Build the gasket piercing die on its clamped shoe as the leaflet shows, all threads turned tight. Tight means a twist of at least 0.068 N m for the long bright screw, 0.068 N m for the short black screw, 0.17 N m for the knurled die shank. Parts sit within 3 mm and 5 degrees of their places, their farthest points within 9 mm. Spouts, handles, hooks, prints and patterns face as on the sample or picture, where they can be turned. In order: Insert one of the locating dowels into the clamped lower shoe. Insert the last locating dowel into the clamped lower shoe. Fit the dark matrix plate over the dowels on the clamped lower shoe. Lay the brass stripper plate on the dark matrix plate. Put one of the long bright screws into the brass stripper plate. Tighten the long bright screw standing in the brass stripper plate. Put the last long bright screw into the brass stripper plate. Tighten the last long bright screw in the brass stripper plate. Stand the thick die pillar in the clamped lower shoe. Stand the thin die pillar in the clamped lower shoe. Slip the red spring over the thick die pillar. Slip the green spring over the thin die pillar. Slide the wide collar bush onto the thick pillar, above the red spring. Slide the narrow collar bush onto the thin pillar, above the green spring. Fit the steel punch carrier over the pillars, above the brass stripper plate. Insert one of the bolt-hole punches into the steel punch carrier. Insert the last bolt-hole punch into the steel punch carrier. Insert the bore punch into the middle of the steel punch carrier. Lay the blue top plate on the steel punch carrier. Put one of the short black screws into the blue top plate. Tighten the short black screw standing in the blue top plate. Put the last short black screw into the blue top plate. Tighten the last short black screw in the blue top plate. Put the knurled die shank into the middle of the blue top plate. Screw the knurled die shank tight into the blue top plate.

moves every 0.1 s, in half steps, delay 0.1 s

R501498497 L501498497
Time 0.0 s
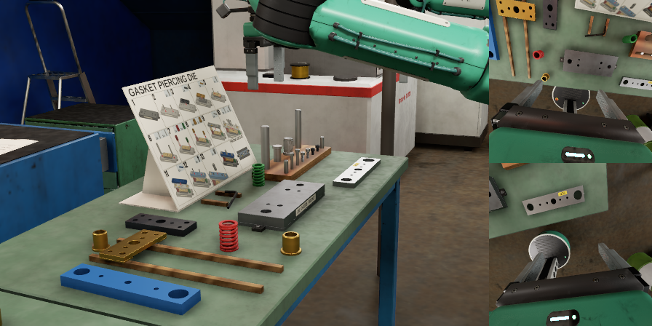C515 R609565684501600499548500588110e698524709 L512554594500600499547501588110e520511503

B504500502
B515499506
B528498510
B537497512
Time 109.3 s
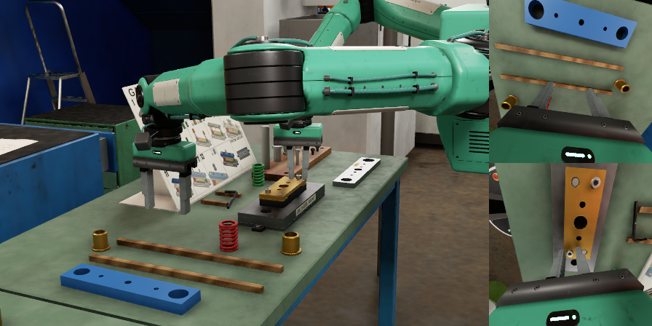C515 R531615629500600500402500521021e579513694 L463604542500600500410500543068e509532463

R503498501498404501500e502512506
R503500501498388501500
R503500501500384500500
R503498501500382500500
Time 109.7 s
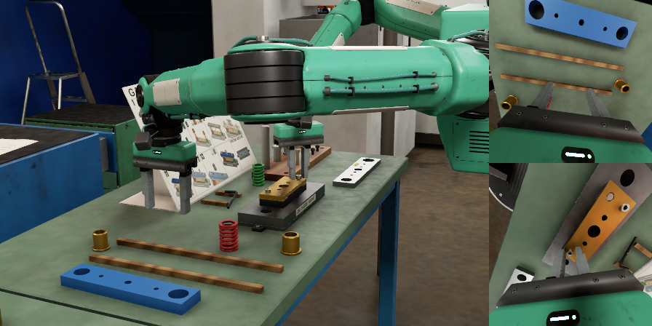C515 R531615629500600499408500460021e580515696 L463604542500600500410500543068e509532463

R503498501500384500500e499512503
R503498501500384500500
R503498501500384500500
R503500501498384501500e499512503
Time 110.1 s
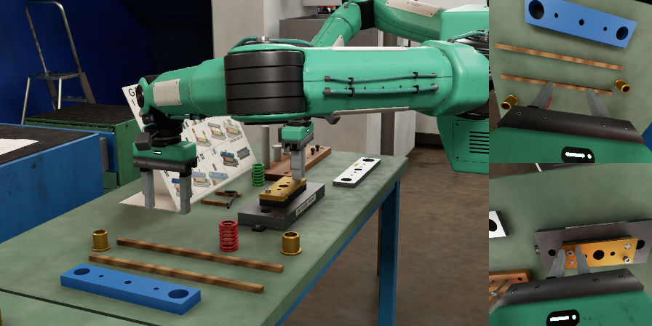C515 R531615629501600499474500403021e580518697 L463604542500600500410500543068e509532463

R504500502500384500500
R504498502500384500500
R503498501500384500500
R501498502500384500500e498508501
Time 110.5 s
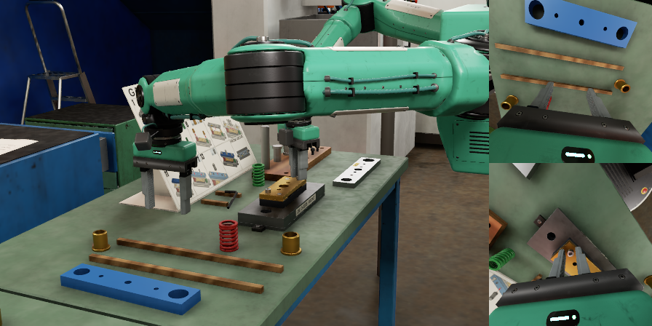C515 R531615629502600500559499420021e580520698 L463604542500600500410500543068e509532463

R503500501499384498500
R503498501499384498500
R501498502500386500500e500504500
R503498501500384500500
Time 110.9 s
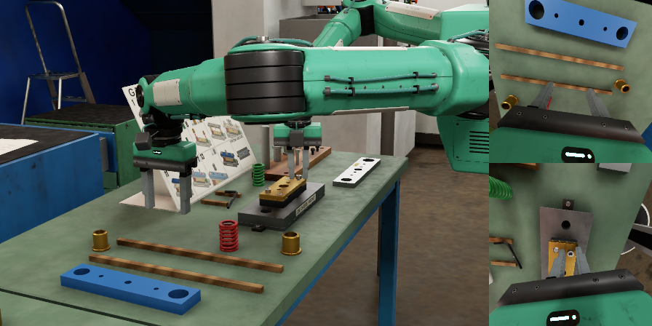C515 R531615629502600501600498496021e580522698 L463604542500600500410500543068e509532463

R503498501500384500500
R503498501500384500500e499506503
R503500501500384500500
R501500502500384500500
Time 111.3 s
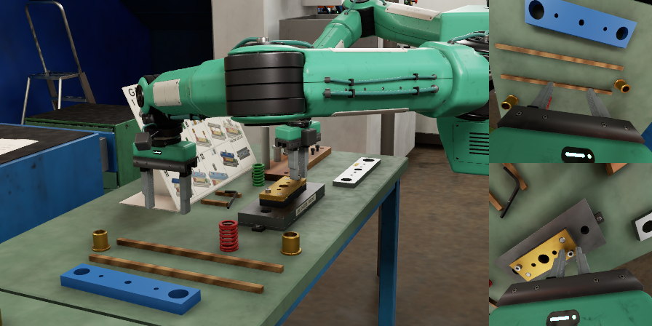C515 R531615629500600501566499575021e581523699 L463604542500600500410500543068e509532463

R501500502499384498500e501506502
R503498501499384498500
R503498501500394500500
R503498501500438500500
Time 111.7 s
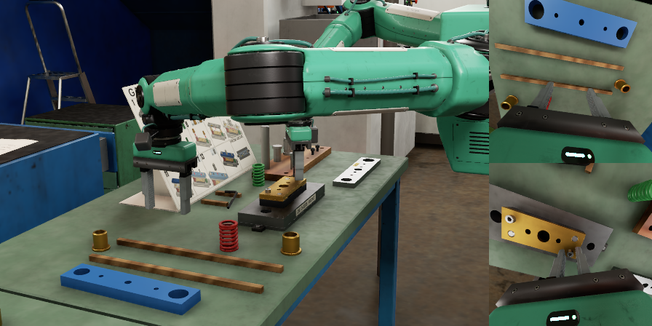C515 R531615629500600500483500599021e581524699 L463604542500600500410500543068e509532463

R503498501500478500500
hold
hold
R503498501500502500479
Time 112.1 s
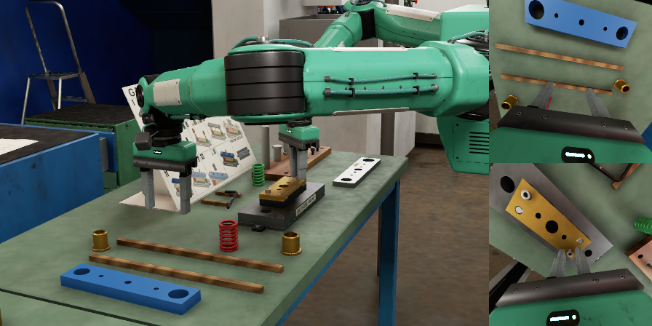C515 R531615629500600500455500589021e581525700 L463604542500600500410500543068e509532463

hold
hold
hold
R501498502501510502500
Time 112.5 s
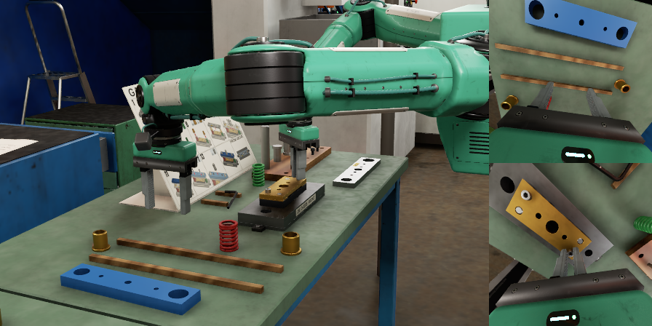C515 R531615629500600500456500590011e581525700 L463604542500600500410500543068e509532463

R502498503501554502500e498492497
R502498503500596500500
R502500503500614500500
R504500502500616500500e497494495
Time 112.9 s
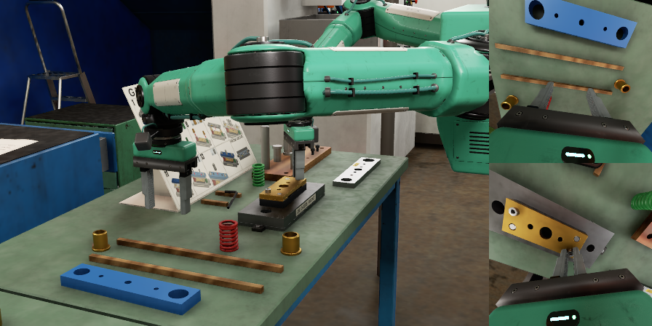C515 R531615629500600501494499600011e581524699 L463604542500600500410500543068e509532463

R503500501500616500500
R503500501500616500500
R503500501500616500500
R503500501500616500500e497494495
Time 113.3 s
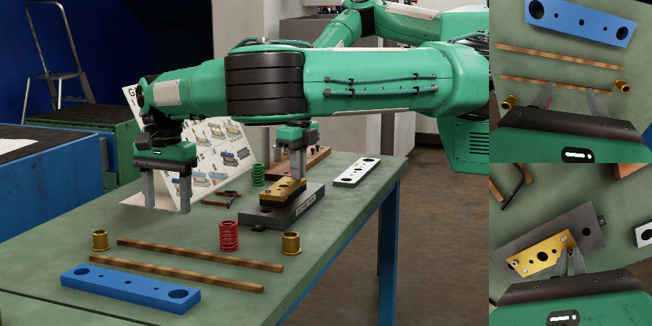C515 R531615629501600500574499567011e581523699 L463604542500600500410500543068e509532463

R503500501500614500500
R503498501500614500500
R502498499500616500500
R502498499500616500500e498492497
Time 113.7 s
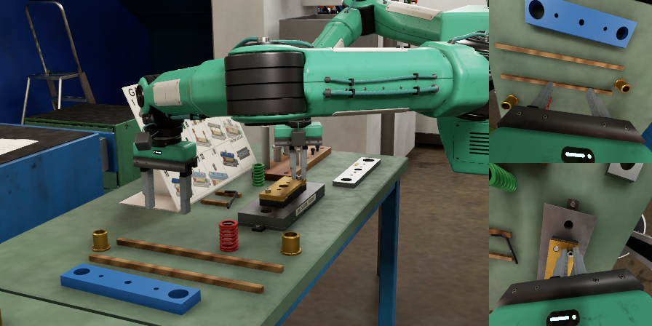C515 R531615629502600500599498485011e581522698 L463604542500600500410500543068e509532463

R502500499500616500500
R502500499500618500500
R500500500500616500500e498494497
R500500500500614500500
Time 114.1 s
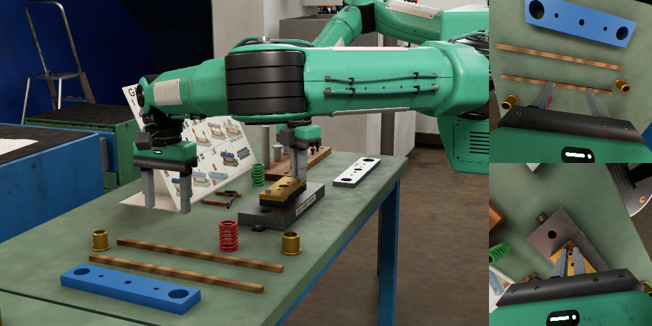C515 R531615629501600499549498413011e581520698 L463604542500600500410500543068e509532463

R500500500500616500500
R500500500500618500500e497492495
R500500500501616502500
R500500500501616502500e496486491
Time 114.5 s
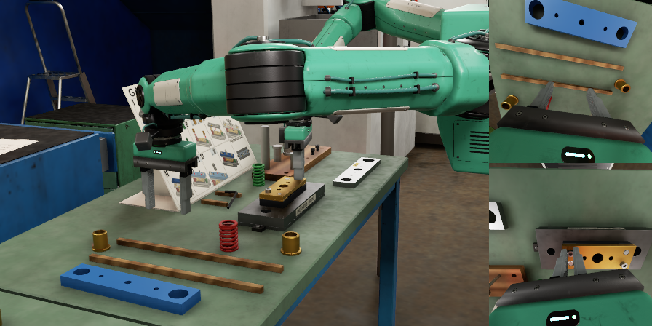C515 R531615629501600498463499407011e581518697 L463604542500600499410500543068e509532463

R499500503500616500500
R499500503500614500500
R499500503500616500500
R499500503500606500500e493488490
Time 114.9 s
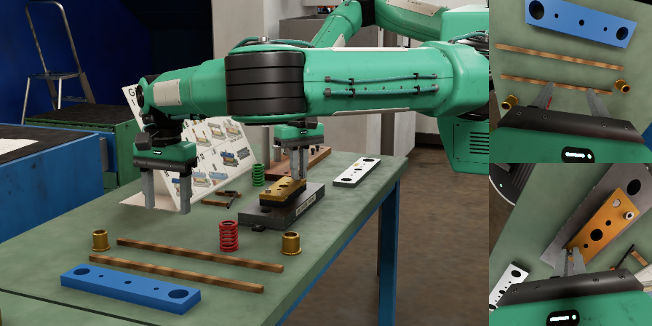C515 R531615629500600499405499470011e580515696 L463604542500600500410500543068e509532463

R501500502500560500500
R501500502500518500500
hold
hold
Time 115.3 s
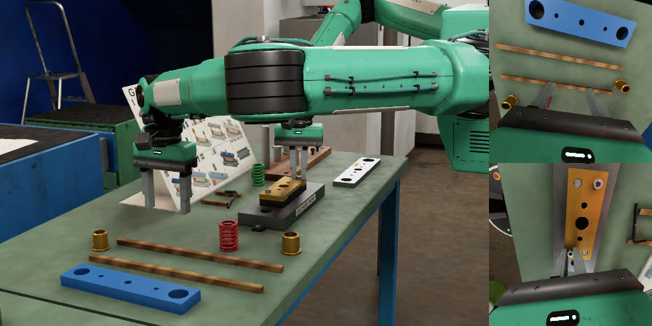C515 R531615629499600499402500519011e580513695 L463604542500600500410500543068e509532463

R501500502500500500510
hold
hold
hold
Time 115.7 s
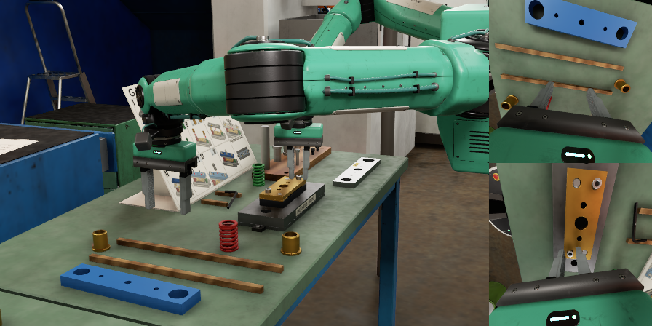C515 R531616629499600499402500520021e580513695 L463604542500600500410500543068e509532463

R504496502501488502500
R504496502501444502500
R503498501500404500500
R503500501500388500500
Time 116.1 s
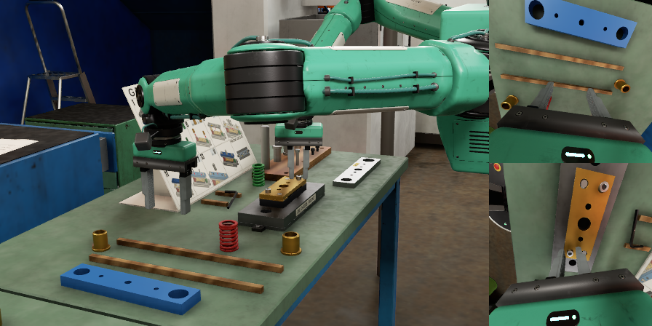C515 R531615629499600499400499510021e580514695 L463604542500600500410500543068e509532463

R503500501500384500500e499514503
R503500501500384500500
R503498501500384500500
R503498501500384500500e499510503
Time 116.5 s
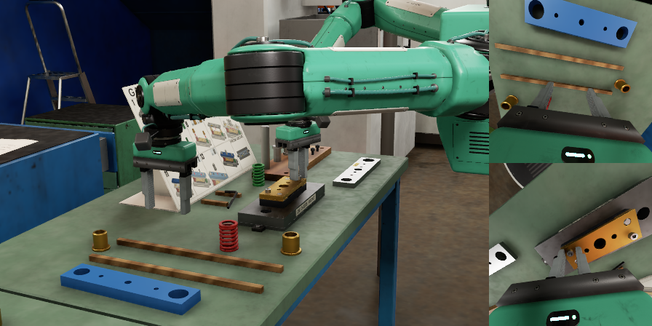C515 R531616629500600499436499423021e580517697 L463604542500600500410500543068e509532463

R503498501500382500500
R503498501500384500500
R503498501500386500500
R504500502500384500500e498508501
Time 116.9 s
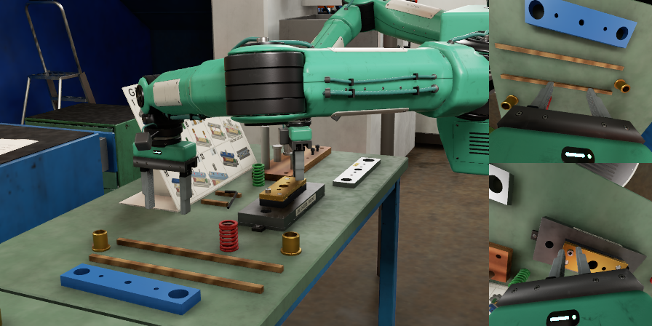C515 R531615629501600499520499402021e580519697 L463604542500600500410500543068e509532463

R504498502500384500500
R503498501500384500500
R503498501499382498500e498508501
R501500502499384498500
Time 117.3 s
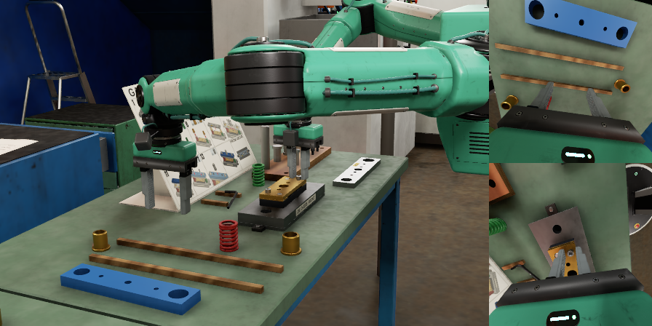C515 R531615629501600500589499454021e580521698 L463604542500600500410500543068e509532463

R501500502500386500500
R503498501500384500500e497508499
R503498501500384500500
R503498501500384500500
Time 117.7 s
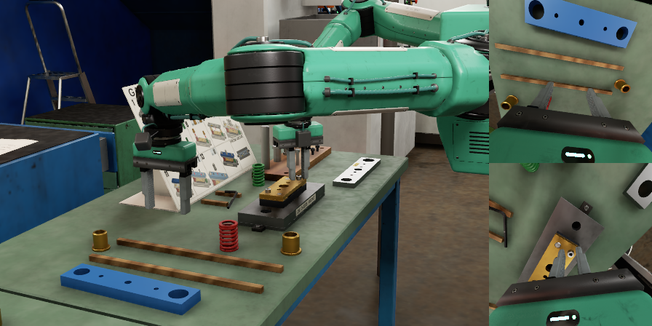C515 R531616629501600501592498540021e580523698 L463604542500600500410500543068e509532463

R503498501500384500500e501504502
R503498501500384500500
R503500501500384500500
R501500502499384498500e500502500
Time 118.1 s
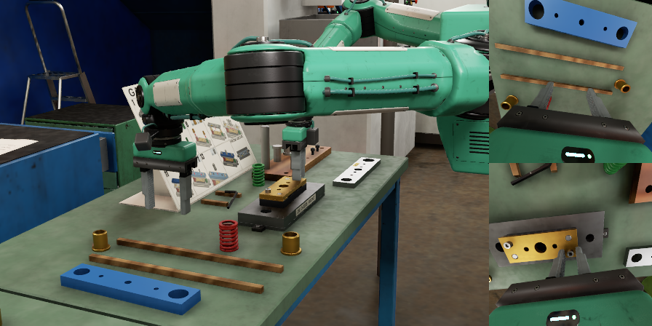C515 R531615629500600501526499597021e581523699 L463604542500600500410500543068e509532463

R501498502500396500500
R503498501500440500500
R503498501500480500500
hold
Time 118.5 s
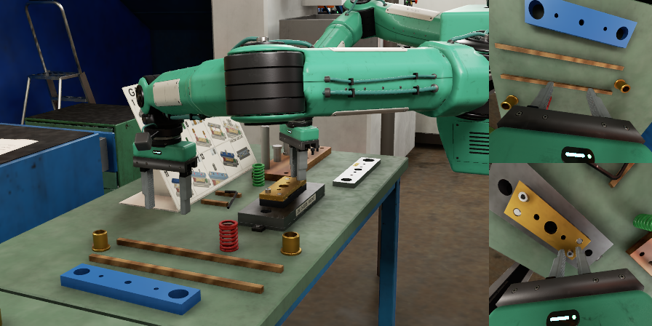C515 R531616629499600501457499590021e581524699 L463604542500600500410500543068e509532463

hold
R503500501500500500479
hold
hold
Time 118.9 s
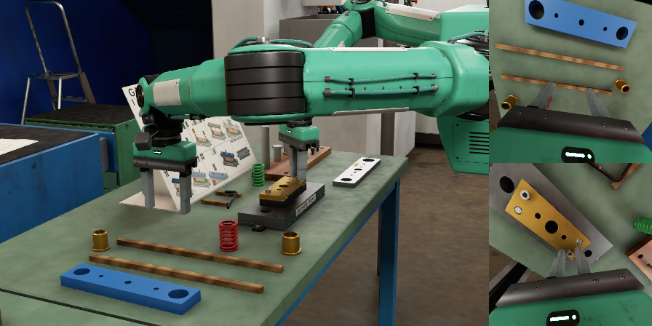C515 R531615629499600500455499589012e581524699 L463604542500600500410500543068e509532463

hold
hold
R502498503500532500500
R502498503500580500500
R502498503500608500500
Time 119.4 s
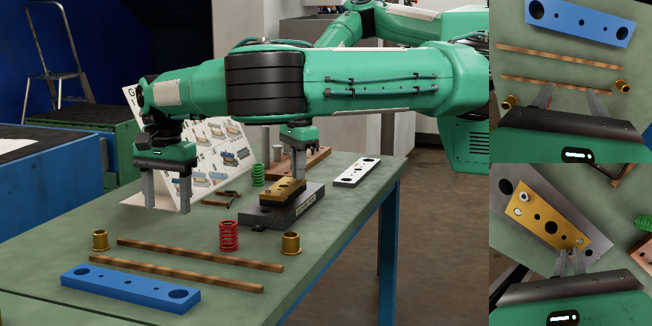C515 R531615629499600501464499593011e581524699 L463604542500600500410500543068e509532463

R504498502500616500500e493498493
R503498501500618500500
R503498501500616500500e496494493
R503498501500616500500
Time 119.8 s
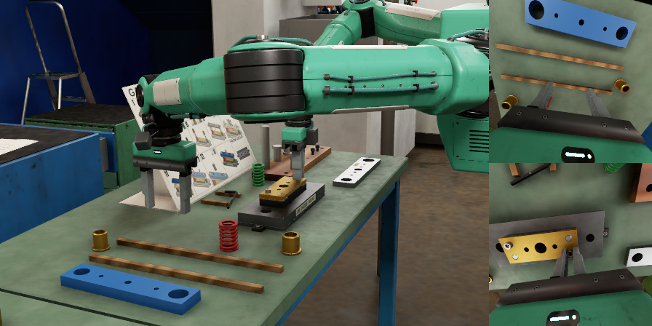C515 R531616629501600501548499588011e581523699 L463604542500600500410500543068e509532463

R503500501500616500500
R503498501500614500500e499496498
R503498501500616500500
R502498499500616500500
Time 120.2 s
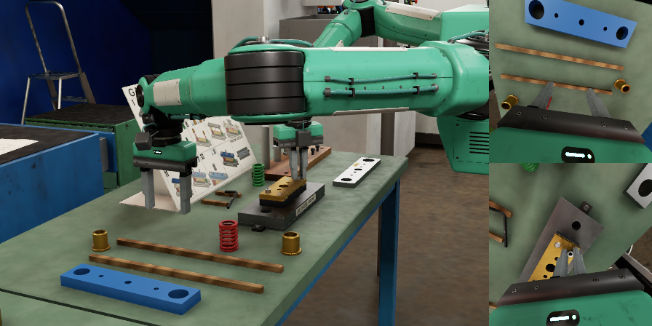C515 R531616629501600500596499529011e581522698 L463604542500600500410500543068e509532463

R502498499500616500500e498494497
R502498499500616500500
R502498499500616500500
R500498500500616500500e498494497
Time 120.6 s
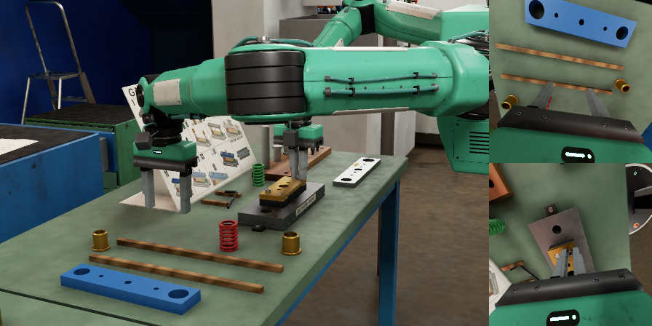C515 R531616629502600499576498435011e581521698 L463604542500600500410500543068e509532463

R500498500500616500500
R500500500500616500500
R500500500501616502500e497492495
R500500500501616502500
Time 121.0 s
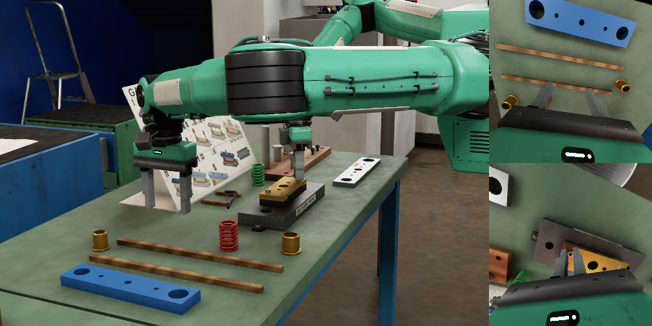C515 R531616629501600498497498400011e581520698 L463604542500600500410500543068e509532463

R500500500501616502500e497486492
R498500501500618500500
R499500503500616500500
R499500503501616502500e494488492
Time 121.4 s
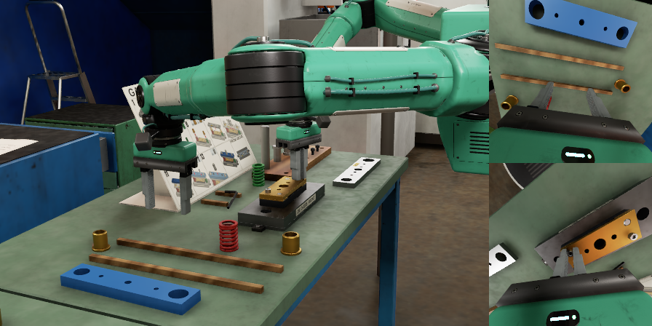C515 R531616629500600498420499440011e580517696 L463604542500600499410500543068e509532463

R499500503501616502500
R501500502500584500500
R501500502500536500500
R501500502500508500500
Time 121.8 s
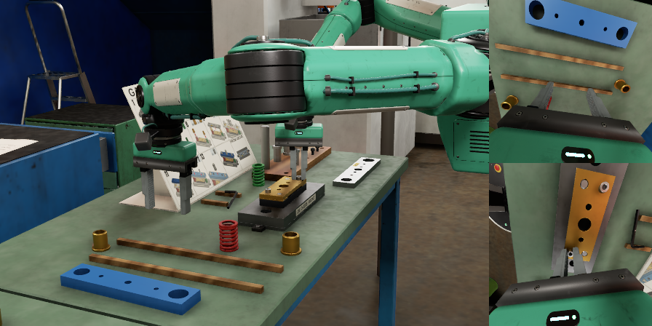C515 R531616629499600499401499515011e580514695 L463604542500600500410500543068e509532463

hold
R501500502500500500510
hold
hold
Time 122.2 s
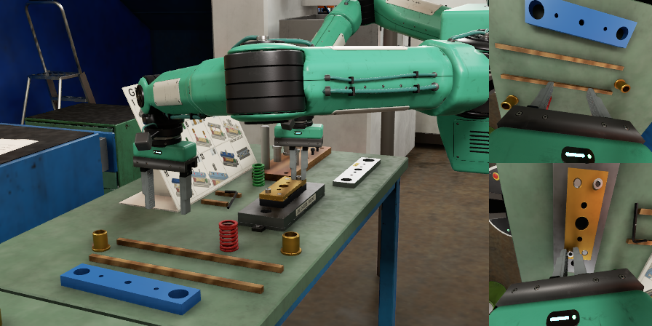C515 R531616629499600499402499519021e580514695 L463604542500600500410500543068e509532463

R504498502500468500500e499500498
R504498502500420500500
R503498501500392500500
R503498501500386500500
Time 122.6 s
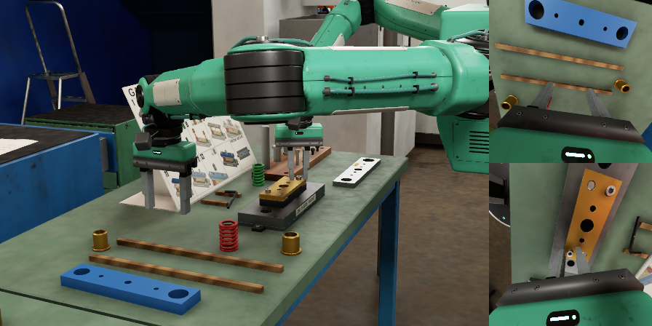C515 R531616629500600499400499490021e580515695 L463604542500600500410500543068e509532463

R503498501500384500500e501512504
R503498501500382500500
R503498501498384501500
R503498501498386501500e499512503
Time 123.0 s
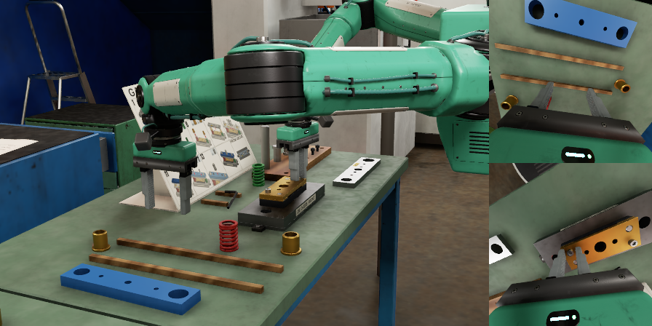C515 R531616629501600499436499423021e580518697 L463604542500600499410500543068e509532463

R504500502500384500500
R503498501500384500500
R503498501500384500500e498510501
R503498501500384500500
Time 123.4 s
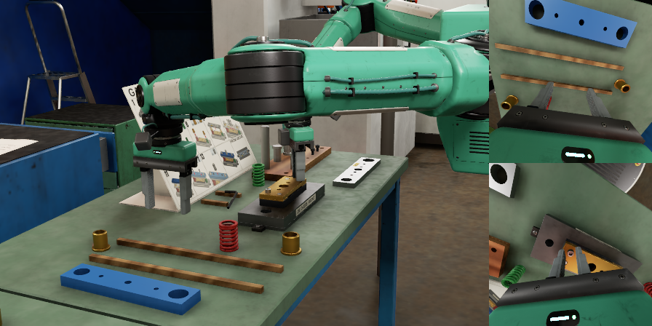C515 R531616629502600499530498405021e580520698 L463604542500600500410500543068e509532463

R503500501500384500500
R504500502500384500500e498508501
R504498502500384500500
R503498501499384498500
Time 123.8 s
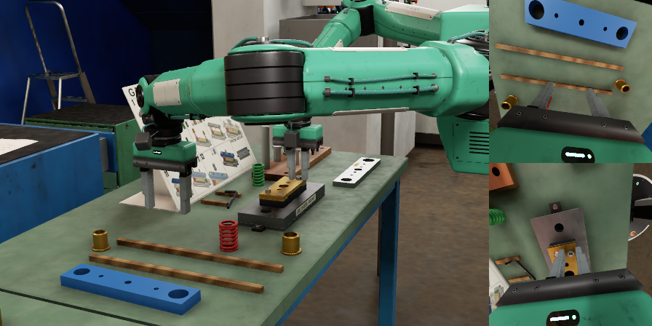C515 R531616629502600501593498464021e580522698 L463604542500600500410500543068e509532463

R503500501499384498500e497508499
R501498502500384500500
R501498502500384500500
R503498501500384500500e500506500
